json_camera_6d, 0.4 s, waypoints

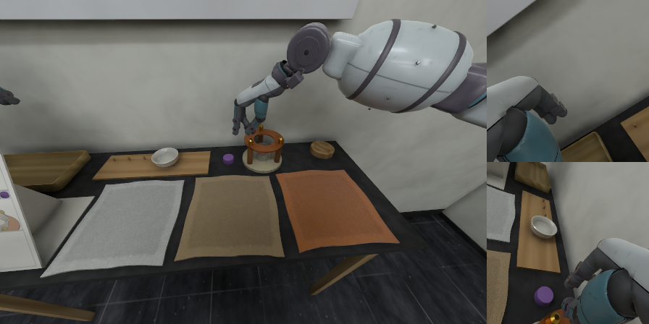R 24 -97 514, 0 74 68, -91 -28 31, 0, tips 24 68 147, 29 110 158, 6 58 151. L -597 -117 361, 0 74 67, 9 67 -74, 119, tips 21 13 152, 30 -130 154, 6 -130 154. Base. Head -5 42. Camera 414, 0 -74 -67
{"right": {"position": [0.024, -0.097, 0.514], "rotation": [-0.416, 0.615, -0.670, -0.909, -0.282, 0.306], "gripper": 0.000, "thumb": [0.024, 0.068, 0.147], "index": [0.029, 0.110, 0.158], "middle": [0.006, 0.058, 0.151]}, "left": {"position": [-0.597, -0.117, 0.361], "rotation": [0.996, -0.059, 0.065, 0.087, 0.667, -0.740], "gripper": 0.119, "thumb": [0.021, 0.013, 0.152], "index": [0.030, -0.130, 0.154], "middle": [0.006, -0.130, 0.154]}, "base": [0.000, 0.000, 0.000], "head": [-0.087, 0.733]}

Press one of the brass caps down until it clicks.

{"right": {"position": [0.024, -0.097, 0.514], "rotation": [-0.416, 0.615, -0.670, -0.909, -0.282, 0.306], "gripper": 0.020, "thumb": [0.022, 0.053, 0.153], "index": [0.029, 0.125, 0.155], "middle": [0.006, 0.063, 0.154]}, "left": {"position": [-0.597, -0.117, 0.361], "rotation": [0.996, -0.059, 0.065, 0.087, 0.667, -0.740], "gripper": 0.119, "thumb": [0.021, 0.013, 0.152], "index": [0.030, -0.130, 0.154], "middle": [0.006, -0.130, 0.154]}, "base": [0.000, 0.000, 0.000], "head": [-0.087, 0.733]}
